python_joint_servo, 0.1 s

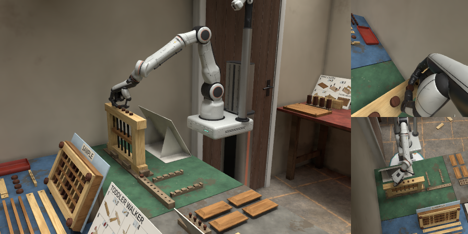R joints 7 9 112 141 -50 -79, 622 -178 1087, 5 -8 -100, 50 -86 10, 5, tips 25 48 153, 26 84 157, 9 63 91, -14 59 81, -31 59 74. Torso joints 577. Base. Camera 1351 1583 1595, -52 -81 -29, -84 54 0
arm.servo_j([0.114, 0.154, 1.956, 2.462, -0.879, -1.381])
arm.gripper.move(0.005)
arm.move_thumb(0.025, 0.048, 0.153)
arm.move_index(0.026, 0.084, 0.157)
arm.move_middle(0.009, 0.063, 0.091)
arm.move_ring(-0.014, 0.059, 0.081)
arm.move_little(-0.031, 0.059, 0.074)
torso.move(0.577)
base.move(0.000, 0.000, 0.000)

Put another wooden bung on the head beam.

arm.servo_j([0.115, 0.165, 1.967, 2.442, -0.865, -1.365])
arm.gripper.move(0.000)
arm.move_thumb(0.026, 0.057, 0.149)
arm.move_index(0.027, 0.075, 0.153)
arm.move_middle(0.009, 0.064, 0.090)
arm.move_ring(-0.014, 0.060, 0.080)
arm.move_little(-0.030, 0.059, 0.073)
